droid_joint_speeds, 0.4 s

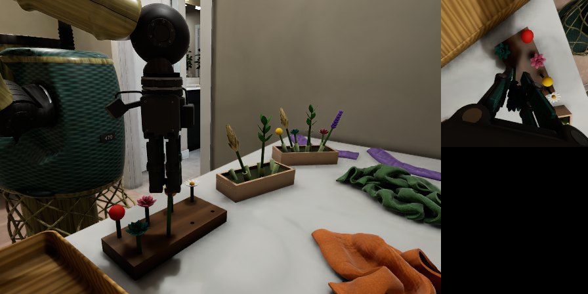R joints 148 41 32 111 -55 -68 10, 671 -272 146, 0 0 -100, -52 86 0, 19. Torso joints 477. Camera 945 -607 334, -43 85 -29, 89 46 2

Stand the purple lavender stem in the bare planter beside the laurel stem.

[0.00, -0.17, 0.18, -0.16, 0.18, -0.14, 0.03, 0.88, -0.001]
